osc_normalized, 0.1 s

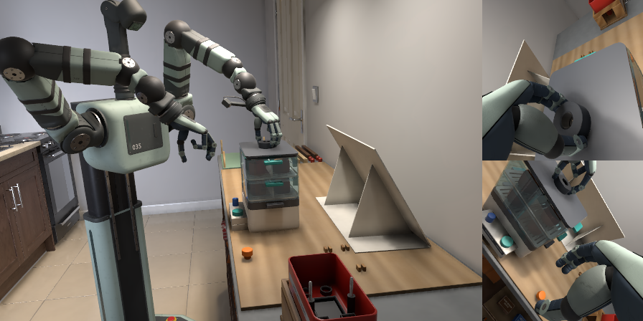R 439 -88 259, 2 -1 -100, 65 76 0, 49, tips 13 8 104, 20 70 105, 6 70 105, -9 33 55. L 498 157 254, -1 -2 -100, -99 16 1, 39, tips 12 -14 105, 20 -65 106, 5 -65 105, -8 -36 47. Base. Camera 1087 -754 462, -59 78 -23, 80 59 -6

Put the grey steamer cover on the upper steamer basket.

[0.000, 0.000, 0.000, 0.000, 0.000, 0.000, -0.22, 0.000, 0.000, 0.000, 0.000, 0.000, 0.000, 0.000, 0.000, 0.000, 0.000, 0.000, 0.000, -0.003, -0.002, -0.019, 0.000, 0.000, 0.000, 0.40, 0.000, 0.000, 0.000, 0.000, 0.000, 0.000, 0.000, 0.000, 0.000, 0.000, 0.000, 0.000, 0.000, 0.000, 0.000]
